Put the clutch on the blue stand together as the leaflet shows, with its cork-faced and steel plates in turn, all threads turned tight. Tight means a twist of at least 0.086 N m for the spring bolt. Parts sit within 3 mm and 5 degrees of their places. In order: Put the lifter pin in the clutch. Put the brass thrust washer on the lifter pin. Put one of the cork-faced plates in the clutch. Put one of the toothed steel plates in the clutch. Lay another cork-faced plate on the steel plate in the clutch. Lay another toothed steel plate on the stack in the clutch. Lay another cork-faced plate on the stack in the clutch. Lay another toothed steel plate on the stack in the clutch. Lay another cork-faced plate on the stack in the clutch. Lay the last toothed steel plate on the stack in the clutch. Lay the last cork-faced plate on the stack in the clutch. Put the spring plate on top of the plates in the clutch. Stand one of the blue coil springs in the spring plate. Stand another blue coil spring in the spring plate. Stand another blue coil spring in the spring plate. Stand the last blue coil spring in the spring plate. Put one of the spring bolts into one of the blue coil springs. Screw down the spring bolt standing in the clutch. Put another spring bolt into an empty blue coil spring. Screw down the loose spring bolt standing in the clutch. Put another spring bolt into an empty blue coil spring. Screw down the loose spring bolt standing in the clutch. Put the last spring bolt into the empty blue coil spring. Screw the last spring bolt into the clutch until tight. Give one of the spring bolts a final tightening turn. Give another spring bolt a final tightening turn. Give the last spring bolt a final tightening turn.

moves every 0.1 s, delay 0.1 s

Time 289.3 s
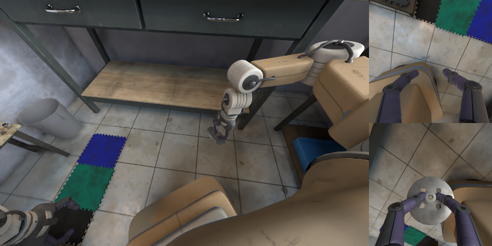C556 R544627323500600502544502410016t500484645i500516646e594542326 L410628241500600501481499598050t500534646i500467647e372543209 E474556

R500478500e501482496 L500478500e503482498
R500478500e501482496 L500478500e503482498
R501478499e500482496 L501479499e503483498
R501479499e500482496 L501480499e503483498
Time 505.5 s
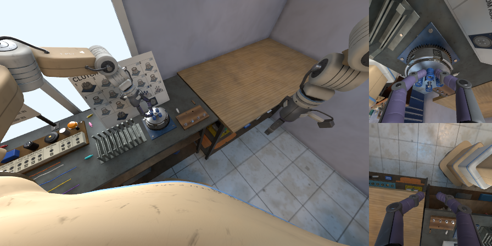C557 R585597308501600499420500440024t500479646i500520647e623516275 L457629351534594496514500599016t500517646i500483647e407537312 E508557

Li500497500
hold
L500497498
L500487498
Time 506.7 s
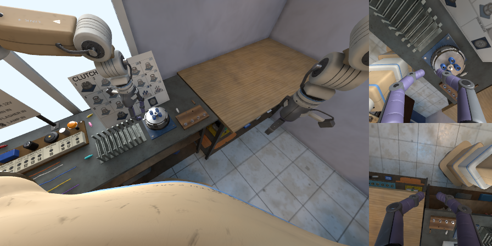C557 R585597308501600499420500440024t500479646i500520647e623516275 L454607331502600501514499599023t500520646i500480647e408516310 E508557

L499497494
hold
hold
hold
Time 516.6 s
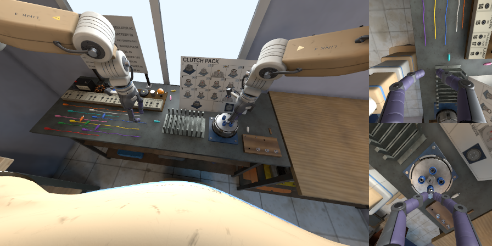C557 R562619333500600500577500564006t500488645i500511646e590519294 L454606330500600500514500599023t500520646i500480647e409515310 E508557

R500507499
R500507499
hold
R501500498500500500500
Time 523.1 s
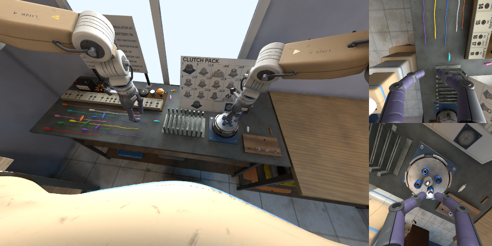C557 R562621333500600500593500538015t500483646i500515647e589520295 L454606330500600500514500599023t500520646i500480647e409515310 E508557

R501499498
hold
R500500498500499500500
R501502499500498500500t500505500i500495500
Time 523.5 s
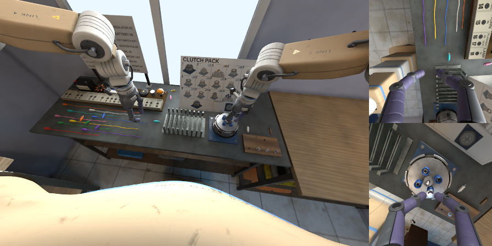C557 R562621333500600500592500538015t500483646i500515647e589520295 L454606330500600500514500599023t500520646i500480647e409515310 E508557

R501502499500498500500
Rt500505500i500495500
Rt500501500i500499500
Rt500512494i500483492
Rt500523487i500467480
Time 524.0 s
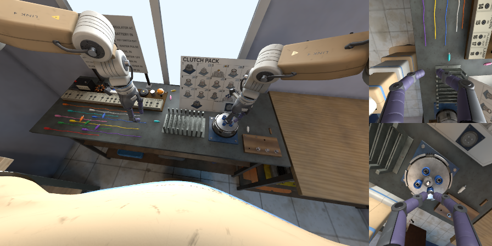C557 R562622333500600499592500540008t500487646i500512647e589521295 L454606330500600500514500599023t500520646i500480647e409515310 E508557

R500499498500504500500t500531481i500458470
R500498498500524500500i500460471
R500498498500546500500t500529482
R501498498500557500500i500459471
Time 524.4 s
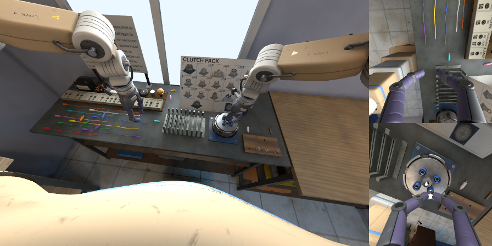C557 R562622333500600499600500506005t500489645i500511646e590523295 L454606330500600500514500599023t500520646i500480647e409515310 E508557

R501498499500559500500
R501498499500560500500
R501498499501559500500
R501498499501559500500
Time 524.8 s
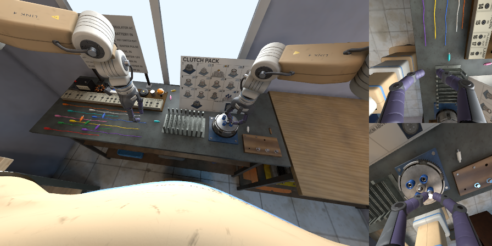C557 R562622333500600500568500427005t500489645i500511646e593528295 L454606330500600500514500599023t500520646i500480647e409515310 E508557

R501498499500559500500e500507501
R501498499500560500500e498504500
R501498499500558500500e498501500
R501498499501560500500e499500499
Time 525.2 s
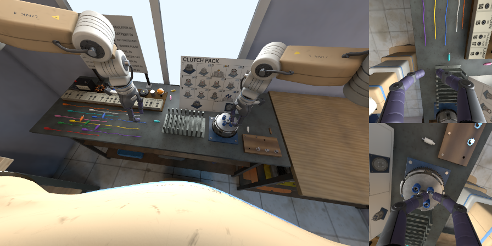C557 R562623333500600499488499401005t500489645i500511646e593531295 L454606330500600500514500599023t500520646i500480647e409515310 E508557

R501498498501559500500e500498500
R501498499500560500500
R501498499500558500500e498501501
R501498499500560500500e498499501
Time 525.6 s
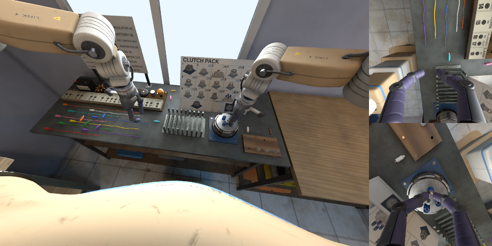C557 R562623333499600499416499446005t500489645i500511646e594531295 L454606330500600500514500599023t500520646i500480647e409515310 E508557

R501498498500559499500e497500502
R501498499500559499500e496500502
R501498499500560500500e498499501
R501498498500560500500e499500501
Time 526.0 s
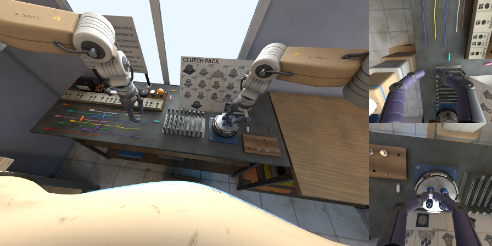C557 R562623333499600500405500530005t500489645i500511646e594531295 L454607330500600500514500599023t500520646i500480647e409515310 E508557

R501498498500559499500e497500502
R501498499500559499500e496501501
R501498499500558500500e498501501
R501498498500560500500
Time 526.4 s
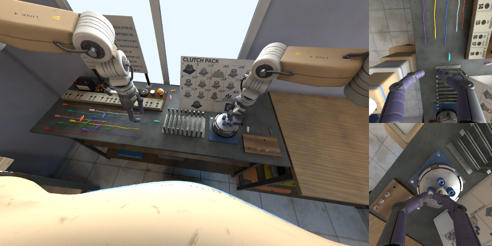C557 R562623333500600500461500592005t500489645i500511646e594531295 L454606330500600500514500599023t500520646i500480647e409515310 E508557

R501498498499556500500t500522488i500467480
R501498499499535500500t500508497i500488495e496503501
R500497499500509500500t500499500i500501500
R500496498500477500500t500497500i500503500e494488501
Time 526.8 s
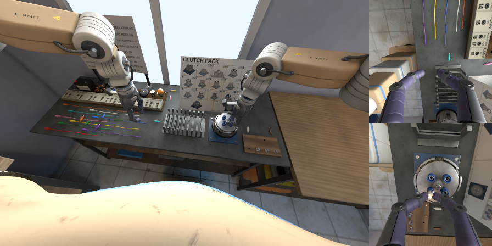C557 R562623333500600500513500599008t500487646i500511646e594533294 L454607330500600500514500599023t500520646i500480647e409515310 E508557

R501495498500453500500i500503500e493484501
R501496498500442500500e494489501
R500497498500441500500e494493501
R500499498500441500500i500501500
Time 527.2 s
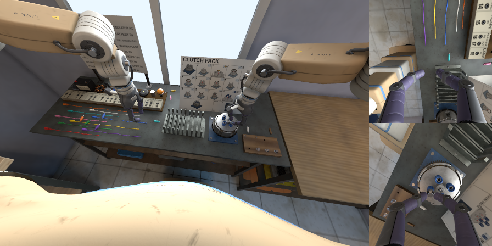C557 R562621333500600500440500580012t500485646i500514646e592527295 L454606330500600500514500599023t500520646i500480647e409515310 E508557

R500499498500442501500
R500499499500442501500t500499500i500501500e491488501
R501499499501442500500i500501500
R501498498501442500500e495498501
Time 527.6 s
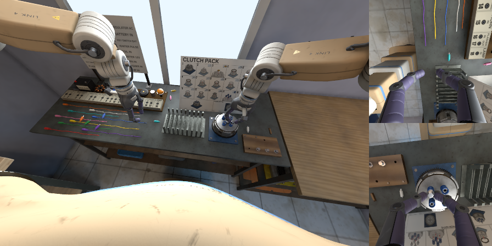C557 R562622333500600499402500517014t500485646i500515646e591524295 L454606330500600500514500599023t500520646i500480647e409515310 E508557

R500498498500440500500t500499500e498504501
R500499498500441500500e498505501
R500499498500442500500
R501499498500441500500e500500500
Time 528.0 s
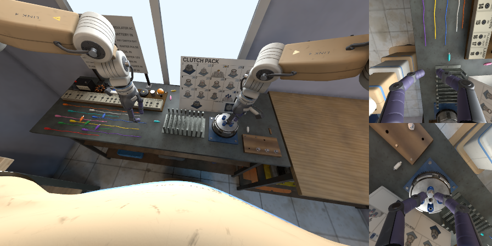C557 R562622332500600499431500428015t500484646i500516646e590522295 L454606330500600500514500599023t500520646i500480647e409515310 E508557

R500498499501441501500e501503500
R500499499500441501500
R501499499500441500500e497499501
R501498498501442500500e499503501
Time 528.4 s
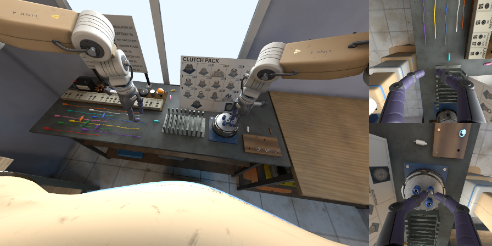C557 R562621333500600499512499401015t500484646i500516646e590522295 L454606330500600500514500599023t500520646i500480647e409515310 E508557

R501499498501442500500e498503501
R500499498500442500500e497502501
R500498499500442500500e498503501
R500498499501440500500e498504501
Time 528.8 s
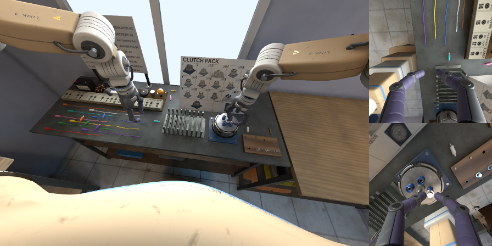C557 R562622333500600499583500444015t500484646i500516646e590522295 L454606330500600500514500599023t500520646i500480647e409515310 E508557

R501499498501440500500
R501499498500440500500e499499500
R500499499500446501500
R500499499500465501500
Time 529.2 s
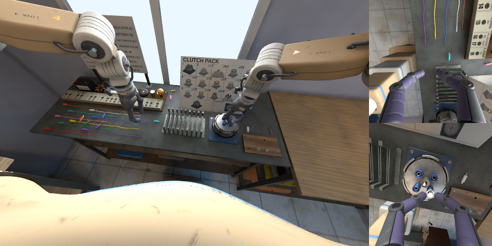C557 R562621333500600500597500526015t500484646i500516646e590521295 L454606330500600500514500599023t500520646i500480647e409515310 E508557

R501498499500486500500
hold
hold
R500501498500499500500
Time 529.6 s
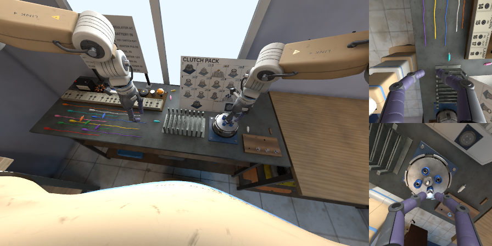C557 R562621333500600500593500538015t500484646i500516646e589521295 L454606330500600500514500599023t500520646i500480647e409515310 E508557

R500502498501498500500t500504500i500495500
hold
R501500498t500504500
Rt500499500i500499500
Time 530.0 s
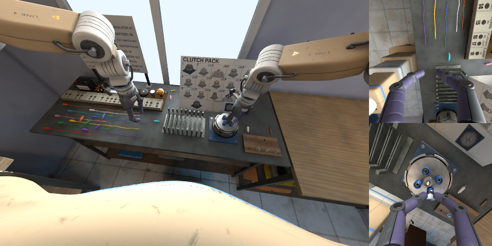C557 R562622333500600500592500539009t500486646i500513647e590521295 L454606330500600500514500599023t500520646i500480647e409515310 E508557

Rt500511495i500483492
Rt500522488i500468481
R500499499500504500500t500530482i500459470
R500498499500524500500i500461472
R500498498500546500500t500528483i500460472
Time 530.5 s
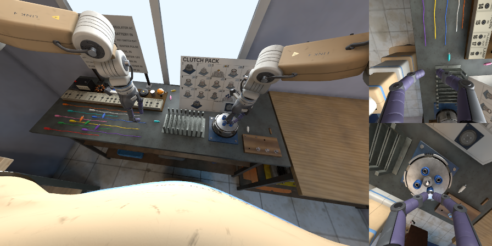C557 R562623332500600500594500533005t500488645i500510646e590521295 L454606330500600500514500599023t500520646i500480647e409515310 E508557

R500498499500557501500
R501498499500558501500
R501498499500559500500
R501498499500559500500
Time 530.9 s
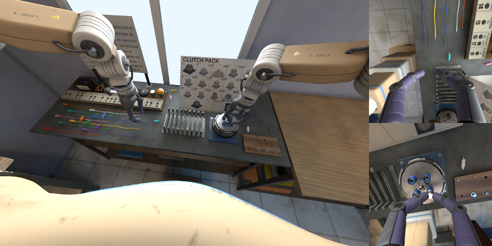C557 R562623332500600500583500444005t500488645i500510646e592527295 L454606330500600500514500599023t500520646i500480647e409515310 E508557

R501498499500560500500
R501498499500560500500e499507500
R501498499500559500500
R501498499501560500500e499500501
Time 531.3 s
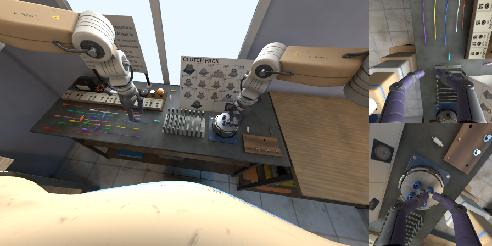C557 R562623332500600499509499400005t500489645i500511646e593531295 L454606330500600500514500599023t500520646i500480647e409515310 E508557

R502498498501559500500e500498500
R502498498500560500500e499500501
R502498498500559500500e498499500
R501498498500559500500
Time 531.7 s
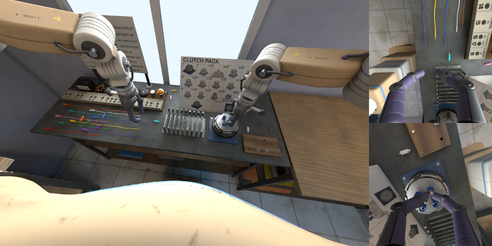C557 R562623332500600500429500429005t500489645i500511646e594531294 L454607330500600500514500599023t500520646i500480647e409515310 E508557

R501498498500559500500e498501500
R502498498500558500500e498498501
R501498498500559499500e496500502
R501498498500560499500e496501500
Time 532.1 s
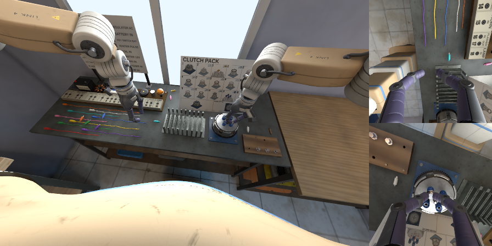C557 R562623333500600500400500509005t500489645i500511646e594531294 L454606330500600500514500599023t500520646i500480647e409515310 E508557

R501498497500559500500e498498501
R501498497500559500500e498498501
R501499498499560500500e496501502
R501498498499560500500e496501500
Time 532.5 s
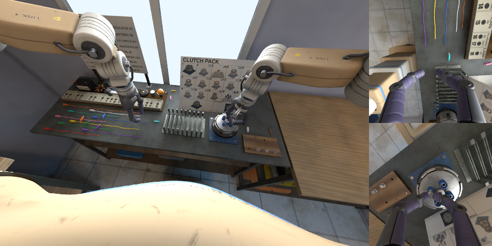C557 R562623333500600500443500582005t500489644i500511646e594531294 L454606329500600500514500599023t500520646i500480647e409515310 E508557

R500498498500560500500
R500498498500555500500t500521489i500467480e499507501
R500498498499534500500t500507497i500488495
Rt500499500i500501500
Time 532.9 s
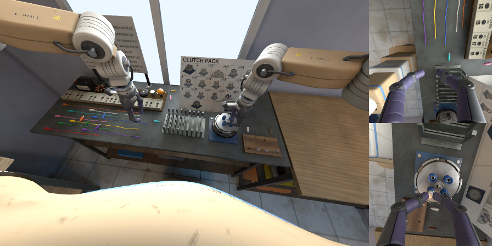C557 R562623333500600500513500599006t500488645i500511646e594533294 L454606330500600500514500599023t500520646i500480647e409515310 E508557

R500498498500502500500t500497500i500503500
hold
hold
R501498498500496500500t500501500
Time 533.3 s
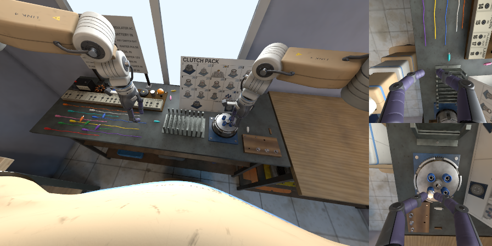C557 R562623332500600500515500599012t500486645i500514646e594533294 L454606330500600500514500599023t500520646i500480647e409515310 E508557

R501497498500475500500
R500496499500454500500
R500496499500443500500e493486502
R500498498500440500500
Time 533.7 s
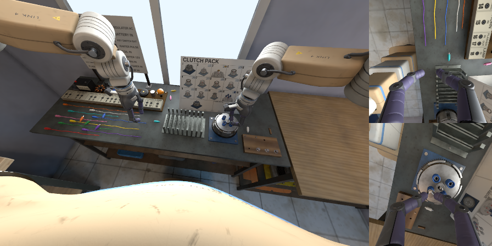C557 R562622333500600500469500595011t500486645i500514646e594531294 L454606330500600500514500599023t500520646i500480647e409515310 E508557

R500498498501442500500i500499500
R500499499501442500500
R501499498500441500500i500501500
R501498498500441500500t500499500
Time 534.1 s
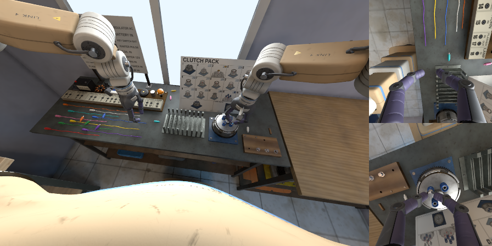C557 R562622333500600500404500529011t500487645i500514646e592525295 L454607330500600500514500599023t500520646i500480647e409515310 E508557

R500498498500440500500
R500499499500441500500e495498501
R500499499500441500500t500499500e498503501
R501499499500442500500t500499501i500501500
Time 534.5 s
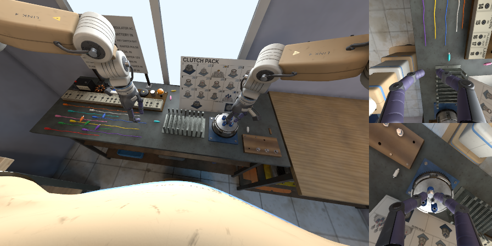C557 R562622332500600500417500444013t500485645i500515646e591523295 L454606330500600500514500599023t500520646i500480647e409515310 E508557

R501498499501442500500t500498501e499499500
R500498498501441500500e501502500
R501499498500442500500e499504501
R500499499500440500500
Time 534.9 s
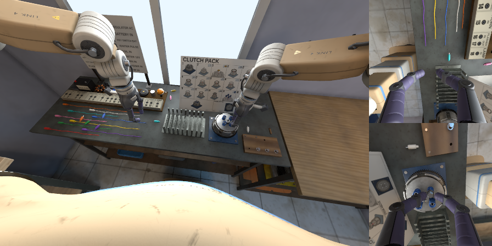C557 R562622333500600500489500401015t500484646i500516646e591522295 L454606330500600500514500599023t500520646i500480647e409515310 E508557

R500499499500440500500e497501501
R500498498500441500500e499506501
R501499498500442500500
R501499498501441500500e499499500
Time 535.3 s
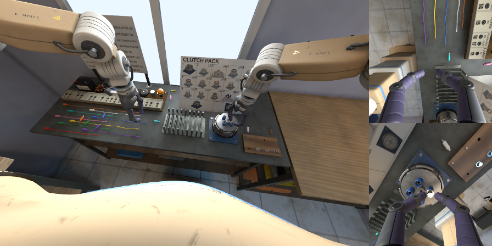C557 R562622332500600499569500428016t500484646i500516646e590522295 L454606330500600500514500599023t500520646i500480647e409515310 E508557

R500498498501441500500e501501500
R501499498500441500500e499505501
R501499499500441500500
R500499499500445500500e497501501
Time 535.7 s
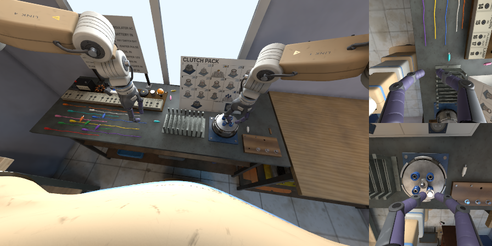C557 R562622332500600500600500507016t500484646i500516646e590522295 L454606330500600500514500599023t500520646i500480647e409515310 E508557

R500498499500466500500
R501499498500486500500
hold
hold
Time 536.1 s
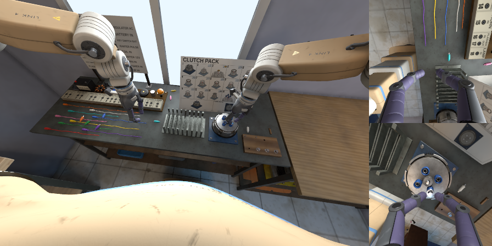C557 R562622332500600500593500538016t500484646i500516646e590522295 L454606330500600500514500599023t500520646i500480647e409515310 E508557

R500500499500499501500
R500502499500497501500t500505500i500496500
R500502498
Rt500505500i500496500
